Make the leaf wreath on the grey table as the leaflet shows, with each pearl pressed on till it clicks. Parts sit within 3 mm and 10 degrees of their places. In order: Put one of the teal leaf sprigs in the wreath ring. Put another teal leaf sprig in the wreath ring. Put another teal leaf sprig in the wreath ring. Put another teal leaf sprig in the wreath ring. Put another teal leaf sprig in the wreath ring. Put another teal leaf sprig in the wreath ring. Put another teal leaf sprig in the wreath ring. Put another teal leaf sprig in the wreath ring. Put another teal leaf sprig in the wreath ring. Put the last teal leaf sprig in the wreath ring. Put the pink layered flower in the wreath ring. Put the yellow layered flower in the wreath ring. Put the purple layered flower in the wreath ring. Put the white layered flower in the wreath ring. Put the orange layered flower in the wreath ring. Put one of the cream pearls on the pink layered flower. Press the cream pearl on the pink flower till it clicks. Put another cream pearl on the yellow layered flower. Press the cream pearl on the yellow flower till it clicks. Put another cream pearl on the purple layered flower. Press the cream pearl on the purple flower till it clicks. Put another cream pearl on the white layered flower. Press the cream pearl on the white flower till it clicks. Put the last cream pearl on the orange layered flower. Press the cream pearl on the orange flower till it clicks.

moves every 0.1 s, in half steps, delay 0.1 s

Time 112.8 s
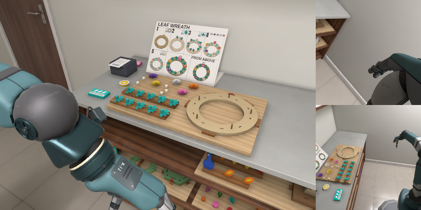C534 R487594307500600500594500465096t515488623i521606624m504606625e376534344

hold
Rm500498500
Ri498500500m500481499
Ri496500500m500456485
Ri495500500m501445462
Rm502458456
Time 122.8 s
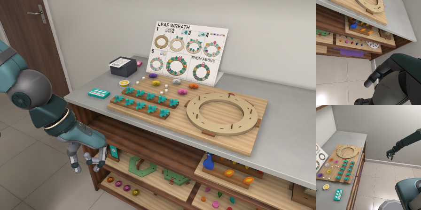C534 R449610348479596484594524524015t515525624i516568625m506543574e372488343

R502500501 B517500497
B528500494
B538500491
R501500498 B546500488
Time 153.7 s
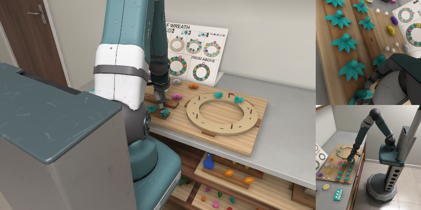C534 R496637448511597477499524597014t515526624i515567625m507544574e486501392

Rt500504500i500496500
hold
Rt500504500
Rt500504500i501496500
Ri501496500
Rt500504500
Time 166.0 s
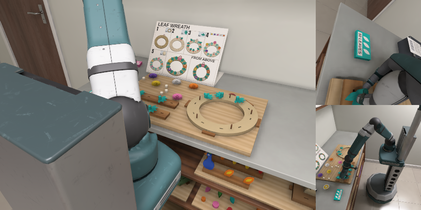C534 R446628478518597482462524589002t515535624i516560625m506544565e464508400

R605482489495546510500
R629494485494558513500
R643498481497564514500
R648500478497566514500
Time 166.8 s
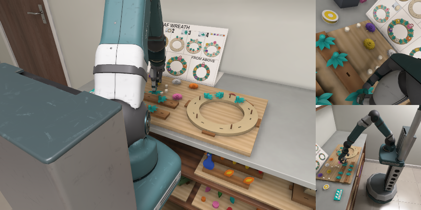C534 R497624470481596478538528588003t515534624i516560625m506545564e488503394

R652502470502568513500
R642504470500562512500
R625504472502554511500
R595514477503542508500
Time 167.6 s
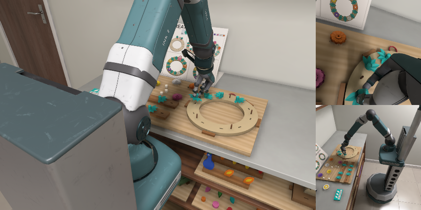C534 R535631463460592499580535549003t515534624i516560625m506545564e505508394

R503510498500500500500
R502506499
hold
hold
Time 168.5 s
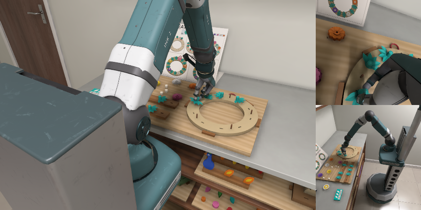C534 R536634463460592498579536549003t515534624i516560625m506545564e506510395

R498508501
R497506502
R492504503498498501500
R491502504
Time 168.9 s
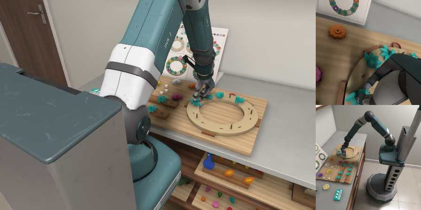C534 R535635463460592498579536549003t515534624i516560625m506545564e506511396

R492500505500498500500
R493500504
R495500503500498500500
hold
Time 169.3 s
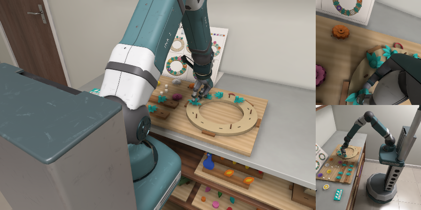C534 R534635464460592497578536550003t515534624i516560625m506545564e506511397

hold
hold
R499502498t500503499i500497499
Rt500499500i500499500
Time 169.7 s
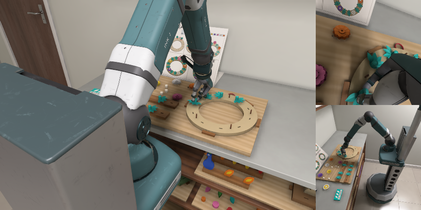C534 R534635464460592496578536551003t515534624i516560625m506545564e506511397

R502502499t500498500i500502500
Rt500496500i500504500
Rt500493500i500507500m500500502
R500498500m500499505
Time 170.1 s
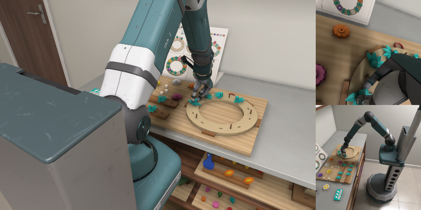C534 R534635464460592496578536551007t515531624i516563625m506545564e506511397

R500488500m500500505
R498474501m500501504
R489462505500494500500m500501503
R474458512501486497500
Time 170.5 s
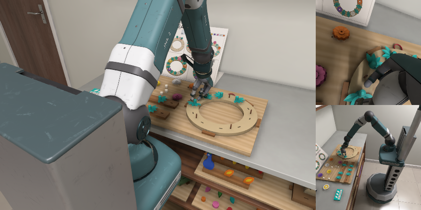C534 R533632464460592496578536551015t515526624i516568625m506545570e504508395

R445472526500470493500m500500502
R413488542499454491500m500500502
R387498554498442489500
R372500560498434487500
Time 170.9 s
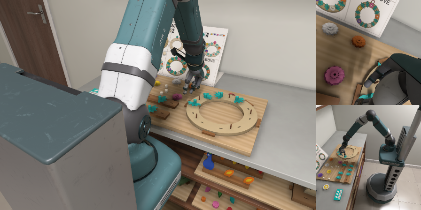C534 R520627470467594486564533569015t515526624i516568625m507545572e496507397

R364498562500430486500m500499501
R361498562502430484500
R360500560502432484500m500499501
R360500560505432485500
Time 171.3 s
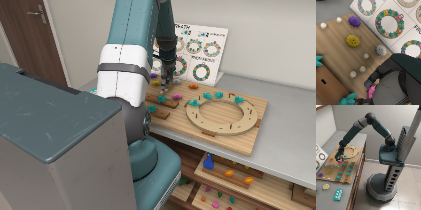C534 R494627482488596474525528593015t515526624i516568625m507544573e484510404

R361500557505434485500
R366500554505438485500
R385500546504448488500
R410502534503460491500
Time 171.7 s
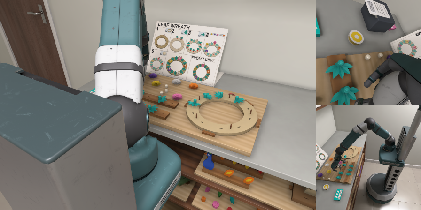C534 R468627494511597476483525595015t515526624i516568625m507544574e472517409

R447510520504476495500
R475516509503490498500
R491516501
R496508501
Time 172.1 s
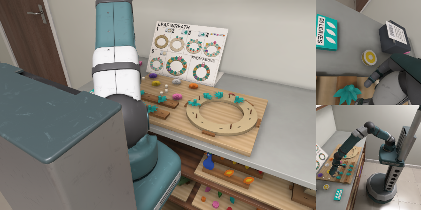C534 R458629498518596480470524592015t515526624i516568625m507544574e469520412

R497504499
hold
hold
hold
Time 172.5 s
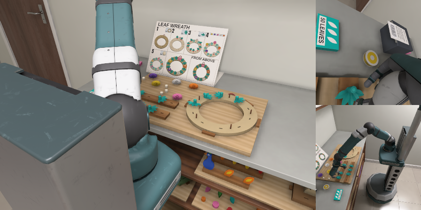C534 R458630498518596480470524592015t515526624i516568625m507544574e468520412

R494502499500498500500
R488506496
R487510494500498500500
R490512495500498500500
R493514497
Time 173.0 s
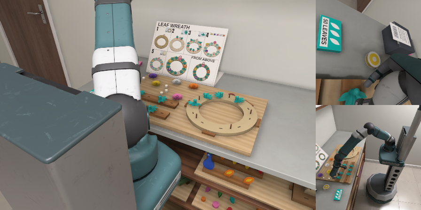C534 R456632497518596481468524592015t515526624i516568625m507544574e467521412

R496518498
R500520500
R500518500
R500512500
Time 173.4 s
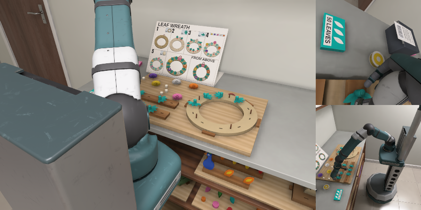C534 R455635497518596481468524592015t515526624i516568625m507544574e467523413

R500508500
hold
hold
Rt500505500i499496500
R501504497
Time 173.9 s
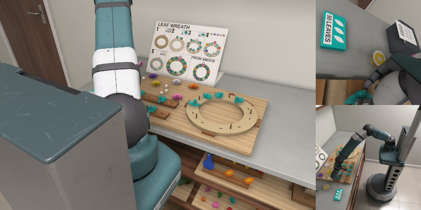C534 R455637497518597481468524592013t515527624i515567625m507544574e467523414

Ri500496500
Rt500504500i500496500
Rt500504500i500495500
Rt500504500
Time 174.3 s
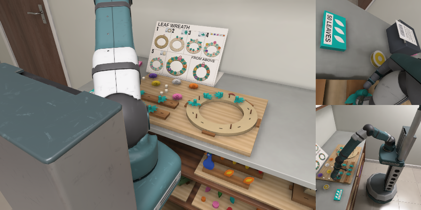C534 R455637497518597481468524592006t515532624i515563625m507543574e467523414

Rt500499500i501495500
Rt500499500i501495500
Rt500504499i500497499
Rt501509498i501495498m500500497
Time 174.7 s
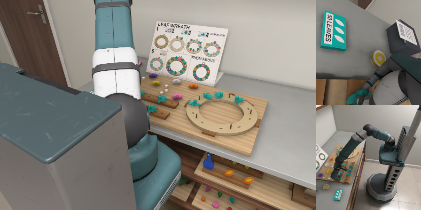C534 R455637497518597481468524592005t515531625i516559626m507543574e467523414

hold
Rt501509498i501494498m500500497
Rt501508498m500500497
Rm500500497
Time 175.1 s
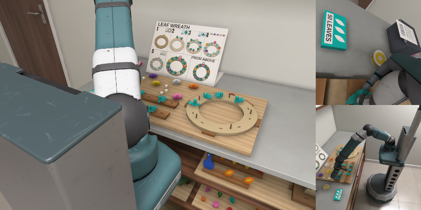C534 R455637497518596481468524592003t515533624i516559625m507544570e467523414

Rm500500497
R500500500
R500492500m500500497
R500482500
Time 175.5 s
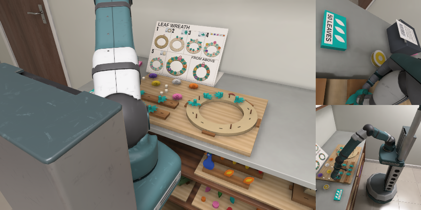C534 R455636497518596481468524592003t515534624i516559625m507544567e467523413

R500464500500498500500
R503450498499496498500
R515450490495484492500
R531460478490468485500
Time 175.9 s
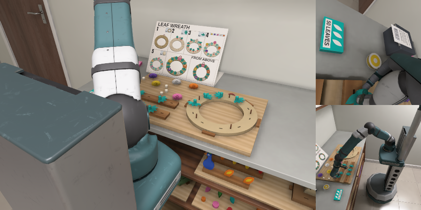C534 R457628496522596480464526589003t515534624i516559625m507544566e468518410

R549478461483448478500
R563492447477432472500
R577502438471422474500
R582504435469418477500
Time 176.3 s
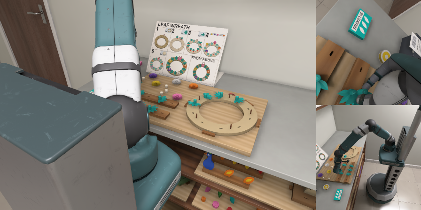C534 R470625486547587483435547560003t515534624i516559625m507544566e471515408

R587506432470418484500
R588504431469418489500
R592502428468420495500
R595500429468422502500
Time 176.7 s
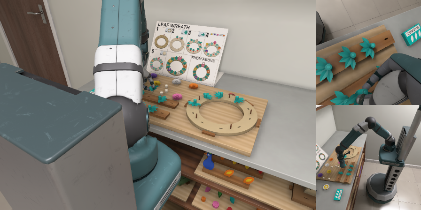C534 R489625472560580498420560503003t515534624i516559625m507544566e478512405

R597498430468424509500
R598498431469428515500
R600498430471432521500
R600496433475438528500
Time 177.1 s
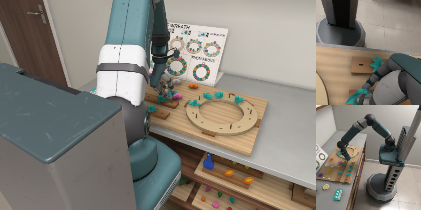C534 R509625457549587511428547450003t515534624i516559625m507544566e489510402

R592496440479446530500
R578502452484456530500
R553518468489470524500
R527532483493484514500
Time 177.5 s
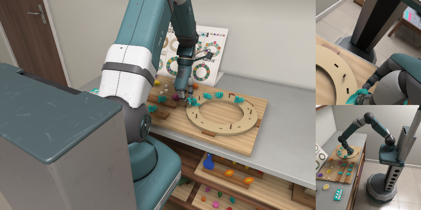C534 R526626447526596513441526423003t515534624i516559625m507544566e500512401

R507532493
R500524500
R498516501
R498508501
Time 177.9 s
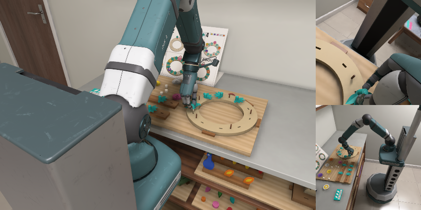C534 R527631446523597512443523421003t515534624i516559625m507544566e502516403

hold
hold
hold
R499506498502504496500
R497512499504508495500
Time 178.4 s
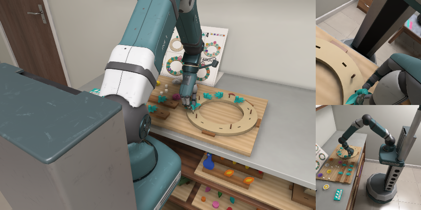C534 R527632446524596512442524422003t515534624i516559625m507544566e502516403

R497512499502506496500
R499512498
R503510498500502500500
R508506497
